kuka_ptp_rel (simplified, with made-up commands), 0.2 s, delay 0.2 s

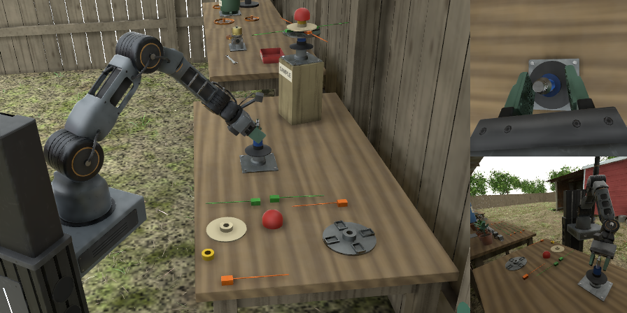R joints 17 42 94 -78 24 -78, 617 -249 114, 43 -55 -71, -77 -63 2, 45. Torso joints 514. Base. Camera -745 -894 848, 77 42 -48, 46 -89 -4

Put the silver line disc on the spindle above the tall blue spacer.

PTP_REL {A1 -0.06, A2 -3.04, A3 4.52, A4 1.93, A5 0.30, A6 -0.81}
GRIP(55.8)
